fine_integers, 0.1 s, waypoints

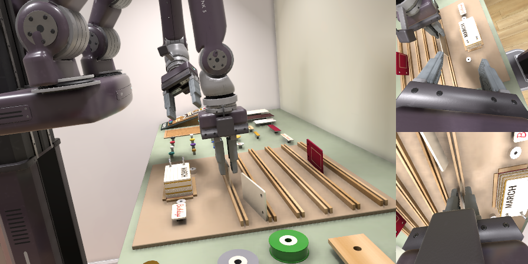R 363 -219 59, 1 0 -100, -100 2 -1, 14. L 290 -43 169, -2 -70 -71, -84 39 -37, 70. Base. Camera 275 -832 292, 5 97 -23, 99 -9 -12
36312,-21919,5886,-21931,22458,-113,1442,29020,-4286,16927,12386,-22887,9285,7020,0,0,0

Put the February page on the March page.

36329,-21892,5898,-21928,22460,-111,42,29041,-4277,16922,12384,-22880,9287,7020,15,15,0
